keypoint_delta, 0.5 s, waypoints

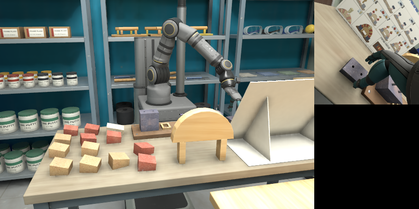R 352 369 1051, 0 100 0, 25 0 -97, 68, tips 13 -1 105, 18 79 106, 4 80 106. Base. Camera 423, 0 30 95, 100 1 0

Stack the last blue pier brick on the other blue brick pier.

R507532502503500488496500514t500506500i500492500m500492500 B500500500
